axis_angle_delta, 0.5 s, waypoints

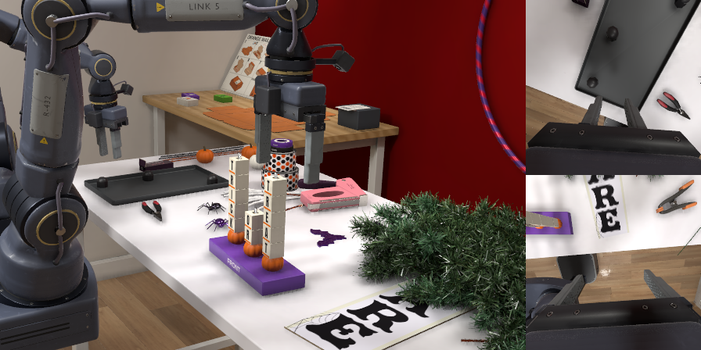R 321 -500 303, 0 0 -100, 0 -100 0, 110. L 401 391 111, 10 1 -100, 34 -94 2, 40. Base. Camera -254 -1316 571, 53 80 -27, 84 -54 3

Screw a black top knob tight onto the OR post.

right position: 0.0 0.0 0.0; rotation: -0.63 -0.78 -0.05 0.1
left position: -0.3 10.6 -2.4; rotation: -0.15 0.82 0.55 6.7
